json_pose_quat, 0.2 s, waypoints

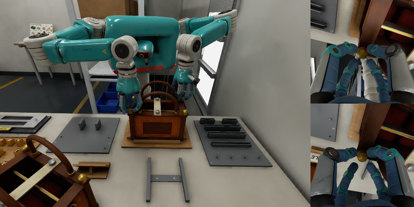R 472 -202 1001, 0 1 -100, 77 64 1, 26, tips 0 -20 123, 19 0 123, 0 20 123, -20 0 123. L 462 31 1001, 0 0 -100, 64 -77 0, 26, tips 0 20 123, 19 0 123, 0 -19 123, -19 0 123. Base. Camera 928 -299 1306, -78 34 -53, 39 92 3
{"right": {"position": [0.472, -0.202, 1.001], "rotation": [0.000, -0.427, -0.904, -0.003], "gripper": 0.026, "thumb": [0.000, -0.020, 0.123], "index": [0.019, 0.000, 0.123], "middle": [0.000, 0.020, 0.123], "ring": [-0.020, 0.000, 0.123]}, "left": {"position": [0.462, 0.031, 1.001], "rotation": [0.001, 0.941, 0.338, 0.002], "gripper": 0.026, "thumb": [0.000, 0.020, 0.123], "index": [0.019, 0.000, 0.123], "middle": [0.000, -0.019, 0.123], "ring": [-0.019, 0.000, 0.123]}, "base": [0.000, 0.000, 0.000]}

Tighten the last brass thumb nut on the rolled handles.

{"right": {"position": [0.472, -0.202, 0.994], "rotation": [-0.002, -0.431, -0.902, 0.002], "middle": [0.000, 0.019, 0.123]}, "left": {"position": [0.462, 0.030, 0.994], "rotation": [-0.001, 0.942, 0.335, -0.003]}}
